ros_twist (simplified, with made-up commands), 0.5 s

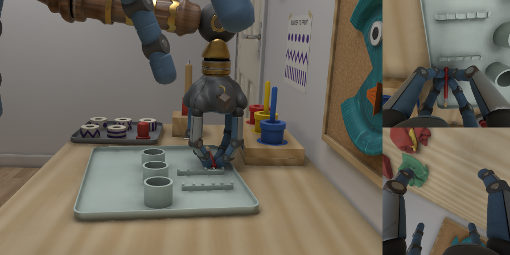R 659 -337 270, 33 -17 -93, 18 98 -11, 195, tips 0 -110 179, 109 0 179, 0 109 179, -109 0 179. L 646 231 21, 0 0 -100, -43 -90 0, 16, tips 0 18 178, 17 -1 177, 1 -17 177, -17 1 177. Base. Camera 800 -608 296, -23 94 -24, 97 24 2

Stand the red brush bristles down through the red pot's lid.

right_twist: {linear: {x: 0.000, y: 0.000, z: 0.000}, angular: {x: 0.00, y: 0.00, z: 0.00}}
right_gripper: {position: 0.195}
right_thumb: {thumb_x: 0.000, thumb_y: 0.000, thumb_z: 0.000}
right_index: {index_x: 0.000, index_y: 0.000, index_z: 0.000}
right_middle: {middle_x: 0.000, middle_y: 0.000, middle_z: 0.000}
right_ring: {ring_x: 0.000, ring_y: 0.000, ring_z: 0.000}
left_twist: {linear: {x: 0.000, y: 0.000, z: 0.024}, angular: {x: 0.00, y: 0.00, z: 0.00}}
left_gripper: {position: 0.011}
left_thumb: {thumb_x: 0.000, thumb_y: -0.002, thumb_z: -0.002}
left_index: {index_x: 0.000, index_y: 0.000, index_z: 0.000}
left_middle: {middle_x: 0.000, middle_y: 0.000, middle_z: 0.000}
left_ring: {ring_x: 0.001, ring_y: -0.003, ring_z: 0.000}
cmd_vel: {linear: {x: 0.000, y: 0.000}, angular: {z: 0.000}}
